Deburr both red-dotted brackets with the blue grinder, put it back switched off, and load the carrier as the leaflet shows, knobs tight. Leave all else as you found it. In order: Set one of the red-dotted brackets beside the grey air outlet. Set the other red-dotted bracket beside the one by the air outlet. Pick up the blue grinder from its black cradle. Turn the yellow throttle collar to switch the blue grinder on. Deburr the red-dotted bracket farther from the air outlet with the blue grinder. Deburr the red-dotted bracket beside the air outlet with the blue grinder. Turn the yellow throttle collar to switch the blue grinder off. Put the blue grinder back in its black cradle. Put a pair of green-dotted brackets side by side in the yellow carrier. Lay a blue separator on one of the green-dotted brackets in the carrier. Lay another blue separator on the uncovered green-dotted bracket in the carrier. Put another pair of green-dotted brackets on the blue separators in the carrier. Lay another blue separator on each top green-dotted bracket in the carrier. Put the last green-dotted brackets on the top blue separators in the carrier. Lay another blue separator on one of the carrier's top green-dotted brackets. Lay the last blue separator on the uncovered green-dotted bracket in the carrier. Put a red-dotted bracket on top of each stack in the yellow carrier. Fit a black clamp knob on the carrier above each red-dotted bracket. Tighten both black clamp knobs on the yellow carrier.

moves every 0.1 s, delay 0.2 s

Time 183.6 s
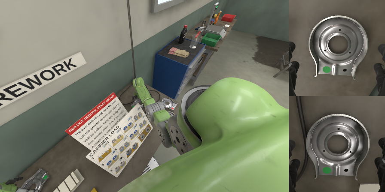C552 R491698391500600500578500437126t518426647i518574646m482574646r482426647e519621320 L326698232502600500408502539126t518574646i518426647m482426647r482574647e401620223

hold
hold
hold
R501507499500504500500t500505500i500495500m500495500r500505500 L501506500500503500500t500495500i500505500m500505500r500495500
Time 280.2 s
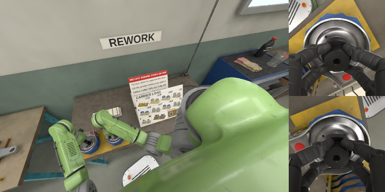C553 R446680309500600500490500400009t521488644i518514645m482516646r482483646e516634281 L401680294501600500410500544017t519516645i518483645m482485645r482516645e444624231

R499498500500527500500 L499498499501527500500t499483492i501531484m501526487
R499498500500527500500 L499498499500527500500t499482491i501532483m501527486r501471485
R499498500501527500500 L499498499500527501500t499481491i501533482m501528485r501470484
R500498500501526500500 L499498499500526501500t499481490i501534481m501529484r501469483
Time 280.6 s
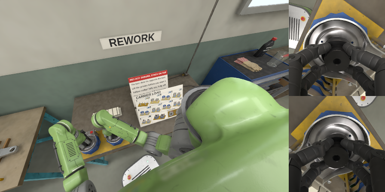C552 R446680309500600500455500411009t521488644i518514645m482516646r482482646e515635281 L401680295501600500433500574017t519516644i518483645m482485645r482516645e444623231

R500498500500520501500 L499498499501520501500t498480490i501535480m501529484r501468482
R500498500500515501500 L498498499501513500500t498479489i501536479m501530483r501467481
R500498500501512500500 L498498499500510500500i501537478m501531482r501466480
R500498500501511500500 L498498500500509501500t498478488i501537477m501532481r501465479
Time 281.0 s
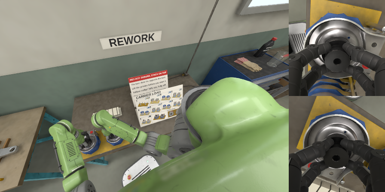C552 R446680309500600500430500428009t521488644i518513645m482516646r482482646e516636281 L401680295500600501460500591016t520516644i518484645m482486644r482516645e445622231

R500498500500511500500i500471484m500468483r500531484 L498498500500509501500t498477488i501538476m501532480r501464478
R500498500500511500500 L498498499500510501500i501539476m501533480r501464478
R500498500501512500500 L498498500501510501500t498476487m500534478
R500499500501512500500 L498498500501510501500
